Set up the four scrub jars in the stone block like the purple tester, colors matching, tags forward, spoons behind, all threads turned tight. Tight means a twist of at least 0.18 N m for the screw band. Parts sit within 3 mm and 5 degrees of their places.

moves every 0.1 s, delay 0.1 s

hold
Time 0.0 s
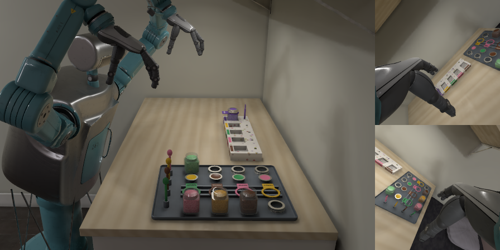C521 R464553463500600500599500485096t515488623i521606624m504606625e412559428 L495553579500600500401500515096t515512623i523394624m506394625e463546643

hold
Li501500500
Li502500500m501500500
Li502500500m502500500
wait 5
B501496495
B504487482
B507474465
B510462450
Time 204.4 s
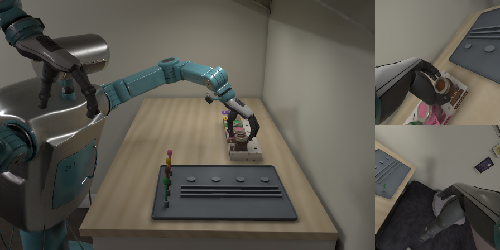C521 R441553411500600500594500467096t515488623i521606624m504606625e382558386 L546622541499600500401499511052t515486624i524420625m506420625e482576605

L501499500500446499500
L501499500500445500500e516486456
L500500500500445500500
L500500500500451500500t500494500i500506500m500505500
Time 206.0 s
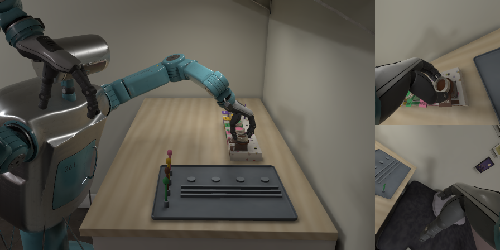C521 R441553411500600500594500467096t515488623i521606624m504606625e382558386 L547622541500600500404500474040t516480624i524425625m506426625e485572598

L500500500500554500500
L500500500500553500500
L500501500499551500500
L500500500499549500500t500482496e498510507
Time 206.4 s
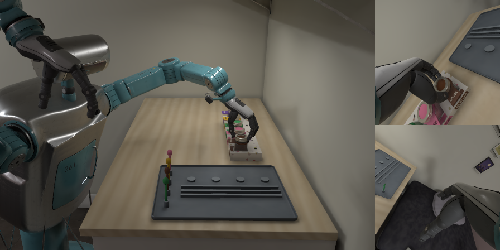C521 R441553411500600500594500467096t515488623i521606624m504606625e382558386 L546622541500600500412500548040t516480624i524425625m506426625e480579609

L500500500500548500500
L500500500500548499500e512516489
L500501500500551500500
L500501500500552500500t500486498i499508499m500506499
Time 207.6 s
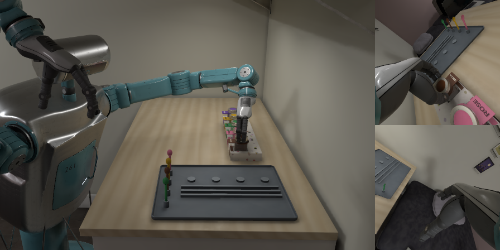C521 R441553411500600500594500467096t515488623i521606624m504606625e382558386 L547622541500600499514500599049t515485624i524421625m506421625e490586593

L500500500501498500500t500502500
L500500500501488500500i500499500m500499500e494497513
L500500501500475500500
L500500501500461500500
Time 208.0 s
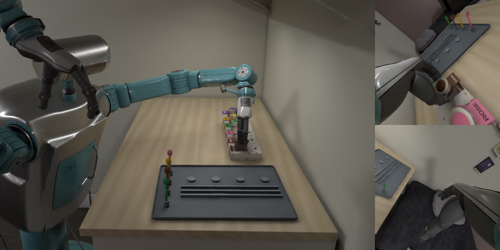C521 R441553411500600500594500467096t515488623i521606624m504606625e382558386 L547622541500600501496499600051t515486624i524420625m506420625e488585598

L500500500500452500500e478492535
L500500499499449500500
L499499500499449500500
L499501499499450500500
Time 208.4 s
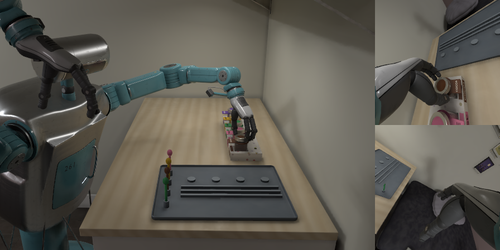C521 R441553411500600500594500467096t515488623i521606624m504606625e382558386 L547622541500600501432499573052t515486624i524420625m506420625e481582609

L500500499499451500500
L500499499499449500500e505486488
L501499500500447500500
L501500500500445500500
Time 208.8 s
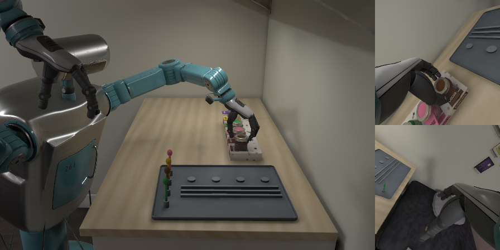C521 R441553411500600500594500467096t515488623i521606624m504606625e382558386 L546622541499600500400499509052t515486624i524420625m506420625e482577605

L501500500500445500500e517486460
L500500500500445500500
L500499499500445500500t500499500e515491452
L500501499501451500500t500495500i500506500m500506500
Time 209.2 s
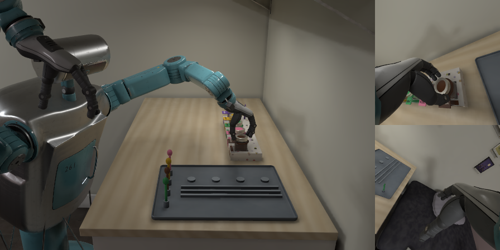C521 R441553411500600500594500467096t515488623i521606624m504606625e382558386 L547622541500600499424499435052t515486624i524420625m506420625e489572588

L500501499501461500500i500510500m500510500e508497462
L499501500500475500500t500495500i500505500m500504500
Lt500501500i500504500m500499500
Lt501494499i500501500m500501499
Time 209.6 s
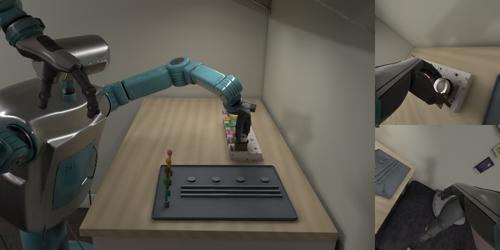C521 R441553411500600500594500467096t515488623i521606624m504606625e382558386 L547622541501600500455500411043t515484624i524426625m506425625e491572577

L500500499t501487498i499505499m500506498
L500500499500508500500t502480496i499508498m500510497e497492504
L500500500500519500500i499509498m500509498
L499499501500533501500t501481496i499510498m500510498
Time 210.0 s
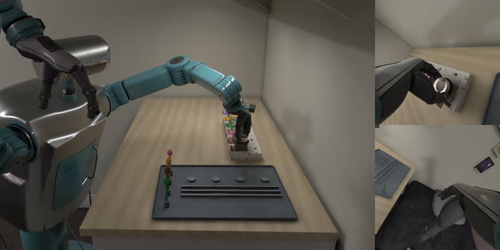C521 R441553411500600500594500467096t515488623i521606624m504606625e382558386 L547622541500600500444500417040t516481624i524427625m506426624e490570580

L500500500500545501500
L500500500500552500500
L500500500499554500500
L500500500499554500500e483514543
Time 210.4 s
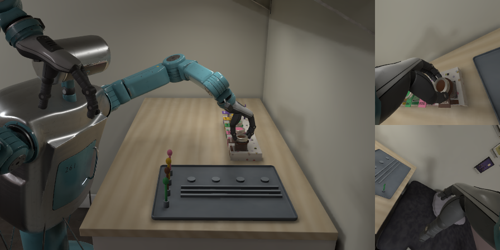C521 R441553411500600500594500467096t515488623i521606624m504606625e382558386 L547622541500600500403500474040t516481624i524427625m506426625e485573598

L499500500500554500500
L499500500500554500500
L500500500500552500500
L501500501500549500500
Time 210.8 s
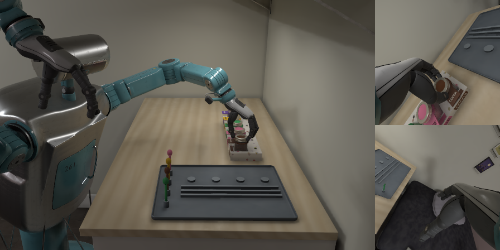C521 R441553411500600500594500467096t515488623i521606624m504606625e382558386 L546622541500600501413499549040t516481624i524427625m506426625e480580609

L500500500500548500500
L500500500500548500500
L500500500500551500500
L500500500500552500500t500486498i499507499m500507499
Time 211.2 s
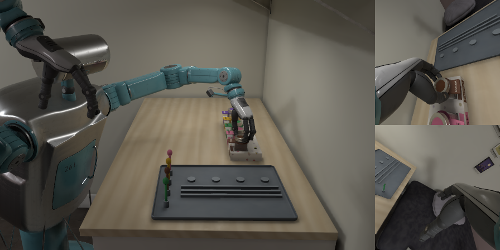C521 R441553411500600500594500467096t515488623i521606624m504606625e382558386 L547622541500600501465499594040t516481624i524427625m506427625e484585605

L500500500500544500500t500496500i500502500m500502500
L500500499500533500500t500501500i500499500m500499500
L500500500500518500500t500501500i500499500e508497480
L500500500t500501500i500498500m500498500
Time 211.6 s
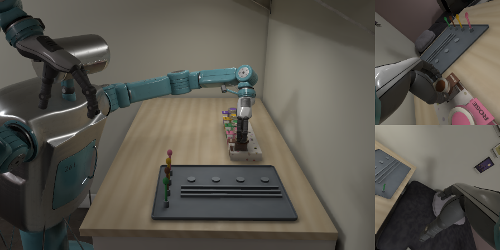C521 R441553411500600500594500467096t515488623i521606624m504606625e382558386 L547622541500600500514501599043t516484624i524426625m506426625e490586593

Lt500501500i500497500m500497500
Lt500504500i500496500m500496500
hold
Lt499502500i500497500m500497500
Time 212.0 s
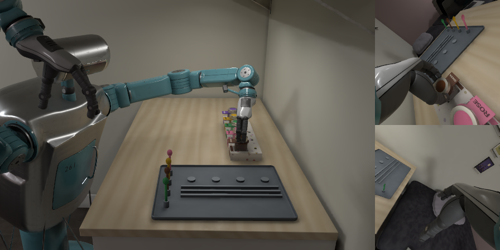C521 R441553411500600500594500467096t515488623i521606624m504606625e382558386 L547622541500600500514500599050t516486624i524422625m507422625e490585593

hold
hold
Li499499500
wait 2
L500500500500498500500
L500500500500488500500
L500500500500475500500
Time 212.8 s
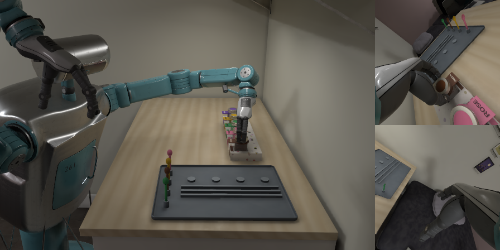C521 R441553411500600500594500467096t515488623i521606624m504606625e382558386 L547622541500600500511500599052t515487624i524420625m507420625e489585595

L500500500500462500500
L500500500500453500500e480492534
L500500500500450500500
L499499500499451500500
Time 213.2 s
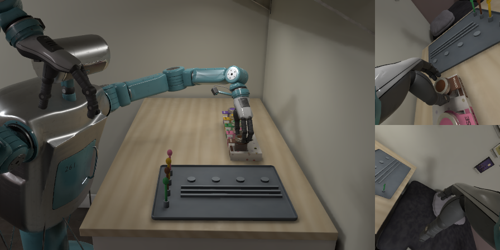C521 R441553411500600500594500467096t515488623i521606624m504606625e382558386 L547623541500600501455499589052t515487624i523420625m507420625e482583608

L499499499499452500500
L500500499499452500500
L501500499500450500500e504486489
L501500500500447500500
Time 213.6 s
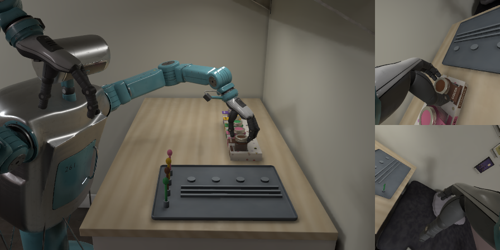C521 R441553411500600500594500467096t515488623i521606624m504606625e382558386 L546623541499600500408499539052t515487624i523420625m507420625e481578608

L500499500500445499500e513484471
L500500500500445499500
L501500500500444500500e516485455
L501500500500444500500
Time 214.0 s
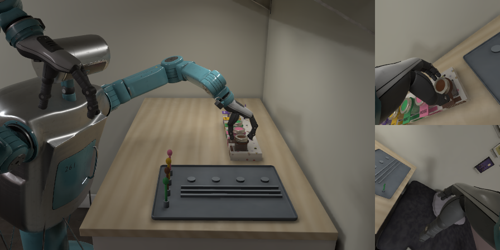C521 R441553411500600500594500467096t515488623i521606624m504606625e382558386 L547622541500600500407500463052t515487624i523420625m507420625e487572593

L500500500501448500500t500495500i500504500m500505500
L499501499500457501500t500490500i500510500m500510500
L499501499500470501500t500496500i500502500m500502500e505498470
L499500500500485500500t500490499i500504500m500504499
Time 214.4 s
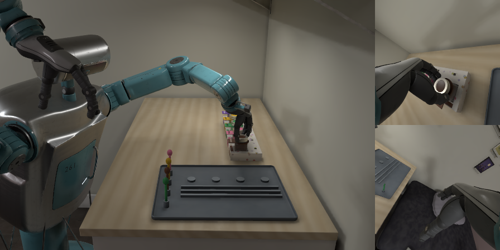C521 R441553411500600500594500467096t515488623i521606624m504606625e382558386 L547622541500600500452500412042t515482625i524425625m507425626e491571577

Lt501483497i499506499m500506498
Lt501481496i499509498m499509497
L500500500500505500500t501481496i499511498m499512497e498495503
L500500500500516500500e496494513
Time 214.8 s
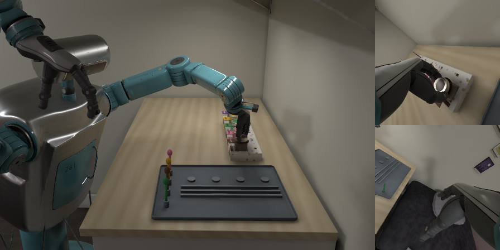C521 R441553411500600500594500467096t515488623i521606624m504606625e382558386 L547622541500600500458500409040t515479624i524425625m506425625e491570576

L500500500500530501500
L500500500500544501500
L500500500500552500500
L500500500500555500500
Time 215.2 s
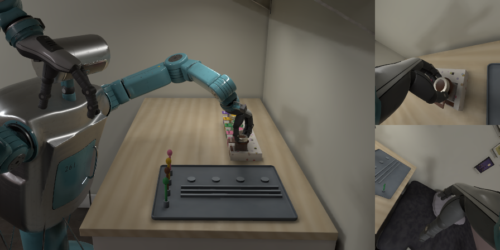C521 R441553411500600500594500467096t515488623i521606624m504606625e382558386 L547623541500600500420500440039t516480624i524426625m506426625e487570591

L500500500499556500500e484513546
L500500500499556500500
L500500501500552500500
L500500501500543500500
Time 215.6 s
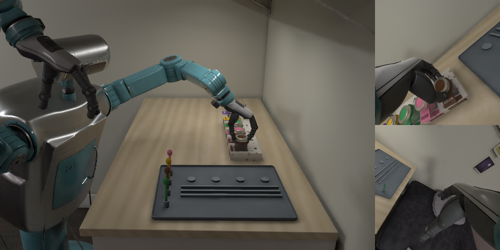C521 R441553411500600500594500467096t515488623i521606624m504606625e382558386 L547623541500600500401500516039t516480625i524426625m506426625e481577607

L500500500499533500500e495506510
L500500500499527500500
L500499500500525500500
L500500500501525500500
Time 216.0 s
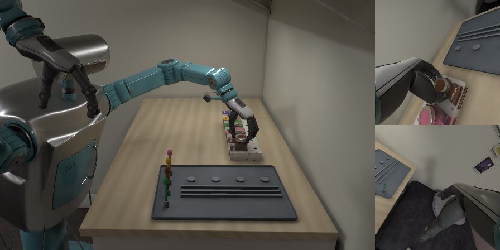C521 R441553411500600500594500467096t515488623i521606624m504606625e382558386 L547623541500600500420501560039t517480625i524426625m505426625e479580610

L500500500500524500500t498480495m501509497
L500500500500524500500
L500499499500521500500
L499499499500513500500t493480495m501508498
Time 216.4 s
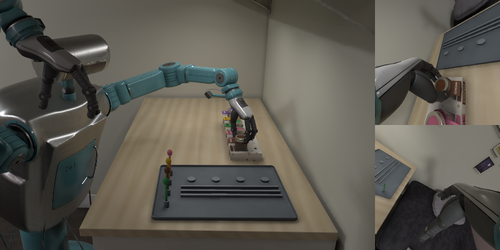C521 R441553411500600500594500467096t515488623i521606624m504606625e382558386 L547623541500600500444500583039t521480625i523426625m505427625e481582608

hold
Lt491480495
hold
Lt490480495
hold
L501500500500509500500
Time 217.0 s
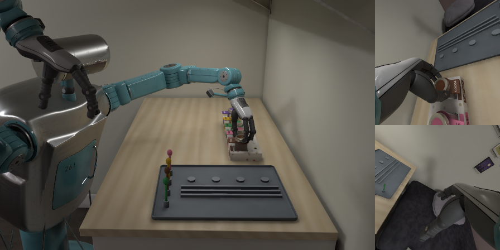C521 R441553411500600500594500467096t515488623i521606624m504606625e382558386 L546623541500600500449500586039t520480625i523426625m506427625e482583608

L501500500500518500500t490480494
L501500500500516500500
Lt488480494
hold
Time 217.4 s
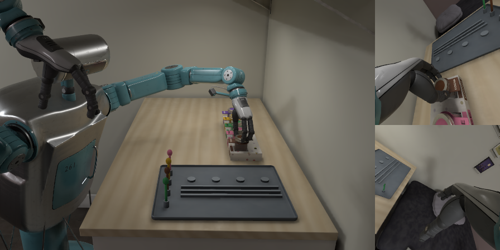C521 R441553411500600500594500467096t515488623i521606624m504606625e382558386 L546623541500600500464500593038t520480624i523427625m505426625e483584606

hold
L502500501500500499500t494486497i500505499m501507498
L502500501500498499500t501496500i500501500m500503500
L502500501501497500500t503500500i500499500m499500500
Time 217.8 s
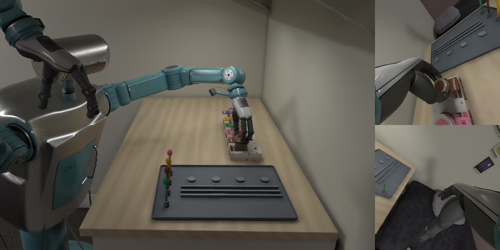C521 R441553411500600500594500467096t515488623i521606624m504606625e382558386 L546623541500600500464500593039t517480624i524427625m506426625e483584606

L502500501501497500500t502501500i499498500m499499500
Lt501501500i499498500m500498500
Lt500502500i499497500m500498500
Lt499505500i500495500m500495500
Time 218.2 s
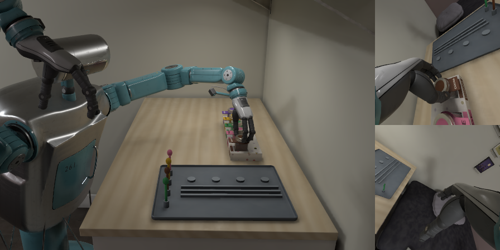C521 R441553411500600500594500467096t515488623i521606624m504606625e382558386 L547622541500600500461500592043t520482624i524425625m505424626e483583606

Lt498505500i500494500m501496500
Lt497503500i500497500
Lt497501500i500499500
L499497500
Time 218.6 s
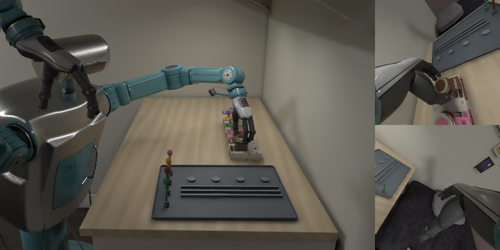C521 R441553411500600500594500467096t515488623i521606624m504606625e382558386 L547622541500600500461500592053t517487625i523419625m506420626e483583606

L499490500
L500483500t499500500e501492497
L500480499e500488496
L500483499
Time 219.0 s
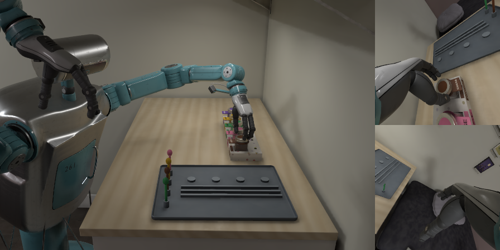C521 R441553411500600500594500467096t515488623i521606624m504606625e382558386 L547618541500600500461500592053t516487624i523419625m506419626e483581605

L500488500
L500496500
hold
L500499500
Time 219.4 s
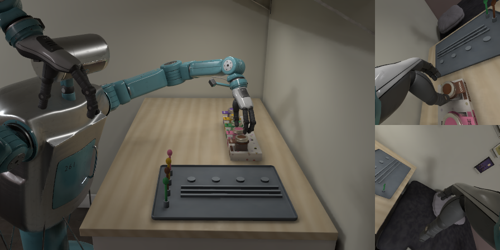C521 R441553411500600500594500467096t515488623i521606624m504606625e382558386 L547614541500600500461500592053t515487624i523419625m506419626e483579605

hold
L500500500
Li500499500m500501499
Lt500506501i499493502m499511495
Lt500515501i496484501m499527480
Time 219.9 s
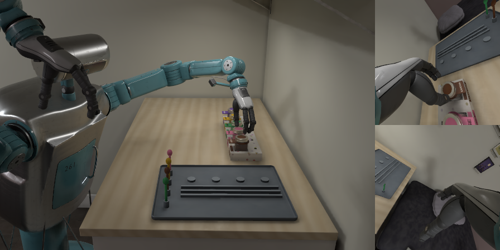C521 R441553411500600500594500467096t515488623i521606624m504606625e382558386 L547613541500600500461500592053t515487625i523419625m506420625e483579605

Lt500521499i495482499m500533462
Lt500519498i494483497m501523458
Li495490497m501510470
hold
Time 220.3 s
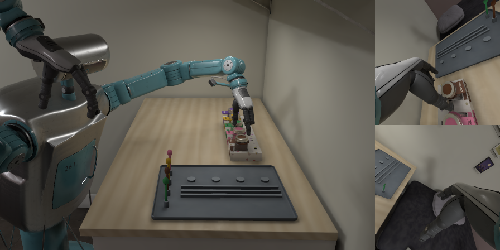C521 R441553411500600500594500467096t515488623i521606624m504606625e382558386 L547614541500600500461500592069t515510624i518397625m506455583e483579605

Lm500501495
hold
hold
hold
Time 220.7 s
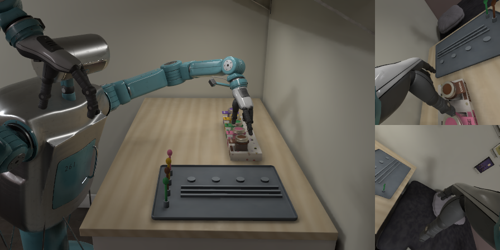C521 R441553411500600500594500467096t515488623i521606624m504606625e382558386 L547614541500600500461500592072t515512623i515395623m506456575e483579605

hold
L496496497t500496501i500503501
L490493492500501500500t500488502i500513502
L481492484500502500500t500483502i500518502
L472493477500503500500t500486501i500515501
L464494471500504500500t500490500i500512500
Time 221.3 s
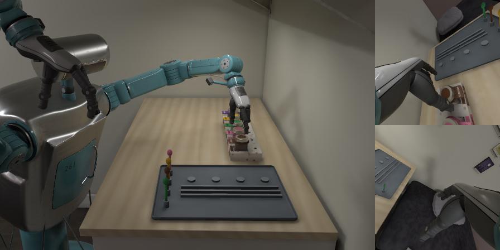C521 R441553411500600500594500467096t515488623i521606624m504606625e382558386 L541611536500600500463500593051t515499625i515410626m506456575e482578605

L459495467499506500500t500491500i500511500e498493501
L457497465499506501500t500489500i500511500e499490498
L456498465500506501500t500490500i500512500
L456498465500507500500t500491500i500512500
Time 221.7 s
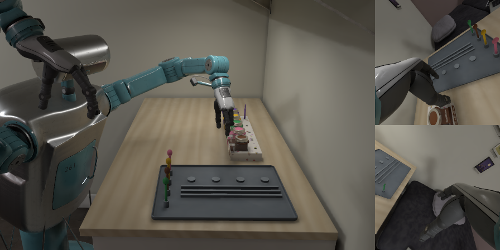C521 R441553411500600500594500467096t515488623i521606624m504606625e382558386 L524609522500600500470500595032t515487625i515423626m506456575e482574605

L456499465500507500500t500492500i500511500
L457499464499506501500t500490500i500506500
L457499465499506501500t500495499e505488482
L457500465499506500500t500494498i500508498m500500499e505486479
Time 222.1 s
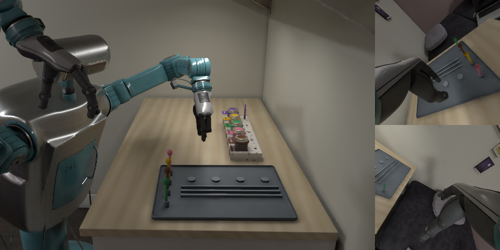C521 R441553411500600500594500467096t515488623i521606624m504606625e382558386 L506609507500600500479500598016t515476625i515435626m506457574e484571598

L457501466500506500500t500498500i500502500m500500499e506487475
L462503469500505501500t500497500m500499500e506490476
L468505474500504501500t500497501m500500501e504490478
L478508482t500495499i500504499m500501500
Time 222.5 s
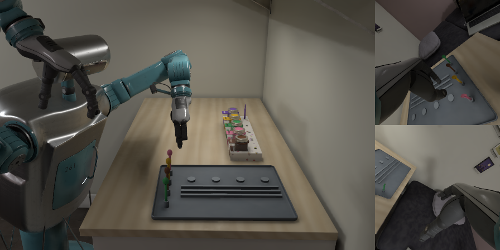C521 R441553411500600500594500467096t515488623i521606624m504606625e382558386 L489609493500600500487500599011t515473624i516437626m506456574e486565588

L487509490499501500500t500498500i500499500m500501500
L494508496
L499506499m500499500
hold
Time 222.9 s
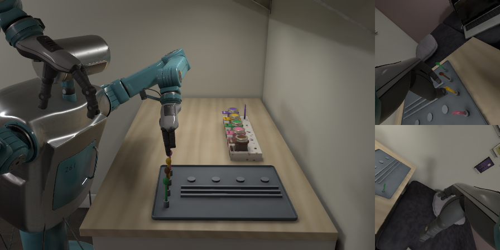C521 R441553411500600500594500467096t515488623i521606624m504606625e382558386 L483613489500600499488501599008t515470624i516437626m506457574e487565585

hold
L500500500
hold
hold
L500505500
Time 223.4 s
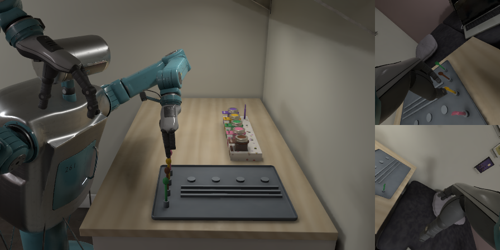C521 R441553411500600500594500467096t515488623i521606624m504606625e382558386 L484613489500600499488501599009t515470624i516436626m506456574e487566585

L501511500501501500500
L501515500
L500515500t500497500i500503500
L499511500t500495500i500506500
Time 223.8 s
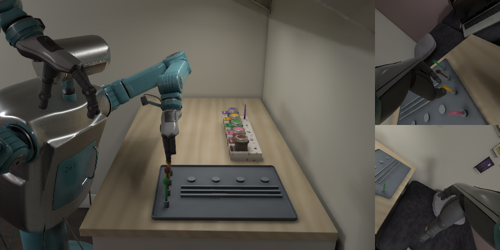C521 R441553411500600500594500467096t515488623i521606624m504606625e382558386 L484619489500600500489500599009t515470624i516437626m506456574e488568585

L500506500t500495500
Lt500495500i501506500
L500501500t500496500i501506500
Lt500496500i501506500
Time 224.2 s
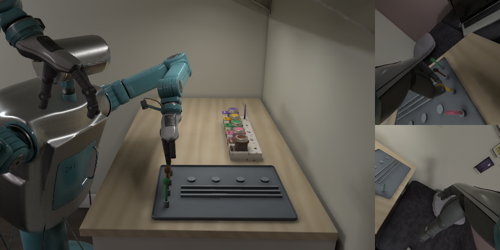C521 R441553411500600500594500467096t515488623i521606624m504606625e382558386 L484620489500600500489500599000t516464624i516444626m506456574e489569585

Lt499495500i500506499
Lt499498500i500503499
Lt500496498i501506498
Lt501492497i501509497m500500497
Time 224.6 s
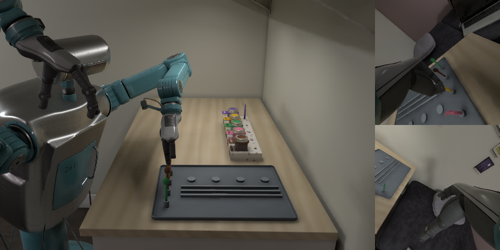C521 R441553411500600500594500467096t515488623i521606624m504606625e382558386 L484620489500600500489500599000t515462625i516446626m506456574e489569585

Lt501489496i502512496
L500499500i502511496m500500497
L500493500i502511496m500500497
L500487500m500500497
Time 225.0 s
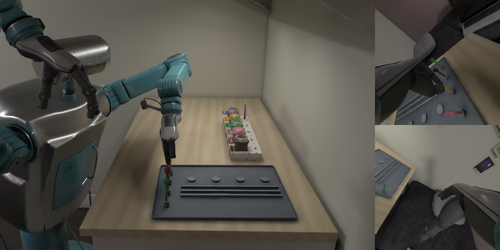C521 R441553411500600500594500467096t515488623i521606624m504606625e382558386 L484619489500600500489500599000t515462624i517448626m506456570e488568585

L501482501t502489496m500500497e496491502
L503482504
L508484512500499500500m500500497
L515488521500497500500
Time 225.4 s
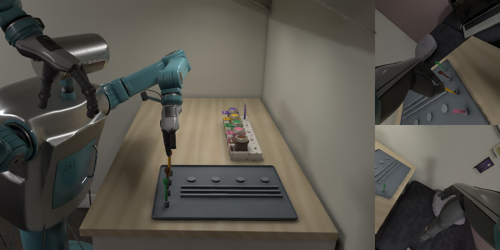C521 R440553411500600500594500467096t515488623i521606624m504606625e381558386 L485612491500600500489500599000t515462624i517448626m506456567e487566587

L523489531500492500500
L527489539500488500500m500500497
L530490542500485500500e484506537
L531492543500482500500e482504534
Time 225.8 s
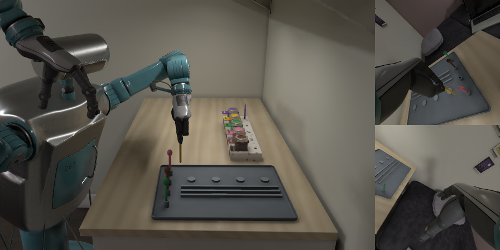C521 R441553411500600500594500467096t515488623i521606624m504606625e382558386 L496608506500600499473501596000t515462624i517448626m506456564e482569601

L531493543501481500500e483506530
L530493544501481500500e484508527
L531494544501481500500e484509525
L532494543500482500500e485508521
